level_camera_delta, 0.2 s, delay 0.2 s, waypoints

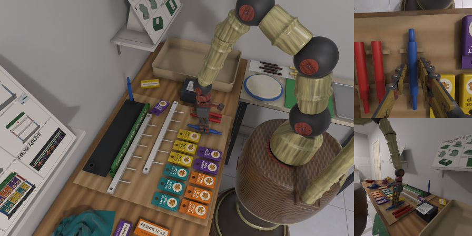R 169 1018 808, 15 99 -5, -30 0 -95, 28. Base. Camera 1832, 2 76 65, 100 -2 0

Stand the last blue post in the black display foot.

R500500500501500502472 B500500500
